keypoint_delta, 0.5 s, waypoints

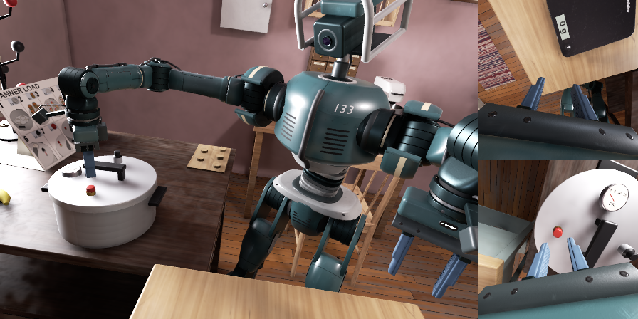R -324 375 625, 0 100 0, -46 0 89, 32. L 294 303 298, 0 100 0, -81 0 59, 48. Base. Camera 588, 5 44 90, 99 -12 0

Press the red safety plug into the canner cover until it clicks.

R545431519499500500499499500 L500500500 B500500500
